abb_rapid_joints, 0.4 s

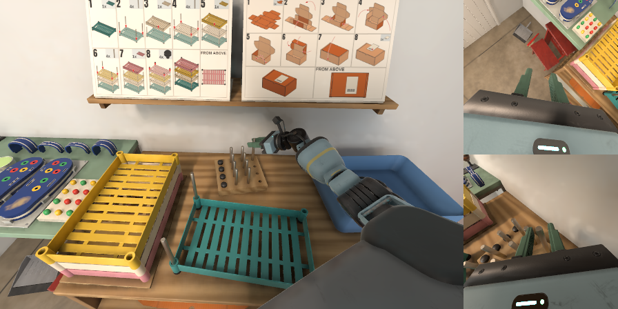R joints 63 36 -21 48 -85 43 -64, 719 -425 132, 80 42 -43, 46 -89 0, 28. L joints 58 126 -46 134 -91 36 33, 368 494 334, 61 5 -79, 8 -100 0, 35. Torso joints 456. Base. Head -27 40. Camera 159 -38 631, 68 -35 -64, -45 -89 0
T_ROB_R: MoveAbsJ [63.1,35.6,-20.6,47.6,-85.5,43.0,-64.2], vmax, fine, tool0;
T_ROB_R: g_MoveTo 28.5;
T_ROB_L: MoveAbsJ [58.4,126.1,-46.5,133.6,-91.1,35.7,32.9], vmax, fine, tool0;
T_ROB_L: g_MoveTo 35.1;
Set_torso [455.9];
Set_base [0.0,0.0,0.0];
Set_head [-27.0,40.1];

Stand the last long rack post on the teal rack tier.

T_ROB_R: MoveAbsJ [63.2,35.5,-20.6,47.4,-85.5,43.0,-64.3], vmax, fine, tool0;
T_ROB_R: g_MoveTo 3.5;
Set_base [0.0,0.1,0.0];
Set_head [-26.9,40.2];
